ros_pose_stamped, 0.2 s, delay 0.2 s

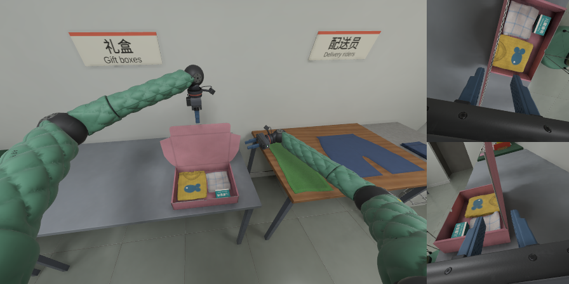R 840 -290 226, -4 97 -26, 100 5 0, 41. L 819 21 447, -1 0 -100, -100 -7 1, 42. Base. Camera 153 -11 818, 78 -6 -63, -8 -100 0
right_pose: {position: {x: 0.8401, y: -0.2896, z: 0.2256}, orientation: {x: -0.548, y: -0.572, z: -0.421, w: 0.442}}
right_gripper: {position: 0.0408}
left_pose: {position: {x: 0.8193, y: 0.0215, z: 0.4468}, orientation: {x: 0.733, y: -0.680, z: -0.003, w: 0.003}}
left_gripper: {position: 0.0421}
base: {forward: 0.0000, left: 0.0000, turn_left: 0.000}

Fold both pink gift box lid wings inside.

right_pose: {position: {x: 0.8429, y: -0.2836, z: 0.2254}, orientation: {x: -0.549, y: -0.572, z: -0.422, w: 0.440}}
left_pose: {position: {x: 0.8306, y: 0.0217, z: 0.4438}, orientation: {x: 0.722, y: -0.692, z: 0.001, w: 0.000}}
left_gripper: {position: 0.0391}
base: {forward: 0.0001, left: -0.0001, turn_left: 0.000}
